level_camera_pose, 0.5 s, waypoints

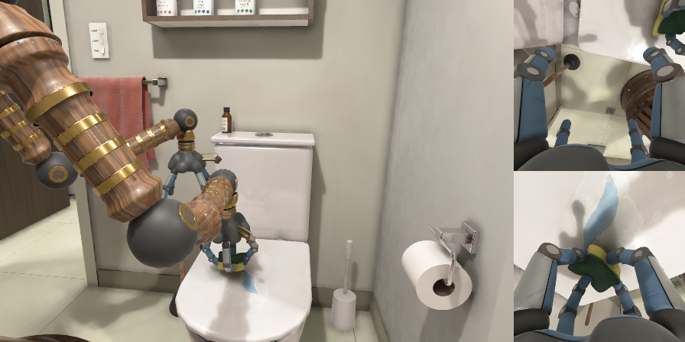R -75 547 949, 6 98 20, -100 4 6, 62, tips 0 -40 178, 30 0 176, 2 41 178, -37 0 178. L -244 406 1142, 0 100 0, 76 0 -65, 195, tips 0 110 179, 110 0 179, 0 -110 179, -110 0 179. Camera 592, 0 25 97, 100 -1 0
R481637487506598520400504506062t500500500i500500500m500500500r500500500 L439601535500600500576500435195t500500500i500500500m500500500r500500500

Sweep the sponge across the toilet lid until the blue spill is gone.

R485642487506598521400505506047t500507497i496500498m498489496r509500496
